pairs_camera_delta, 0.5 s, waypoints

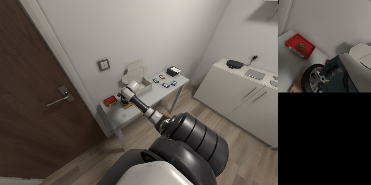R -116 42 819, 0 68 74, -60 -59 54, 11, tips 15 34 124, 24 61 125, 6 60 125, -10 43 56, -22 42 51. Base. Head -48 45. Camera 708, 1 -71 -71

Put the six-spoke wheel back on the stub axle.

position x=+0 y=+8 z=+8 grip=-11 thumb thumb_x=+2 thumb_y=+20 thumb_z=-7 index index_x=-2 index_y=-11 index_z=-4 middle middle_x=+0 middle_y=-10 middle_z=-4 ring ring_x=+0 ring_y=+0 ring_z=+0 little little_x=+0 little_y=+0 little_z=+0 | base forward=+0 left=+0 turn_left=+0.0
